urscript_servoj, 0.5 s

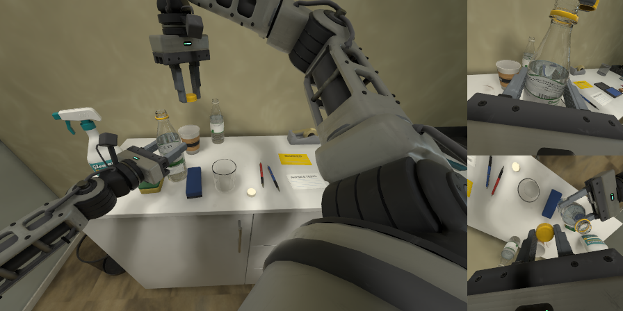R joints 123 49 -98 82 -70 110 -143, 460 -292 318, 0 0 -100, 2 100 0, 30. L joints 68 8 -83 82 -28 2 -84, 483 -229 193, 26 -96 0, -96 -26 0, 60. Torso joints 408. Camera 99 -64 445, 54 -58 -61, -73 -68 0
servoj([2.1463, 0.8468, -1.7119, 1.4311, -1.2282, 1.9144, -2.5039]) # right
rq_move(185) # right
servoj([1.1819, 0.1317, -1.4558, 1.4282, -0.4966, 0.0315, -1.4693]) # left
rq_move(117) # left
set_torso([0.408])

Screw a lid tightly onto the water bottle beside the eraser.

servoj([2.1864, 0.6200, -1.7552, 1.2896, -1.1363, 1.8830, -2.6160]) # right
rq_move(207) # right
servoj([1.1853, 0.1334, -1.4571, 1.4316, -0.4950, 0.0294, -1.4675]) # left
rq_move(139) # left
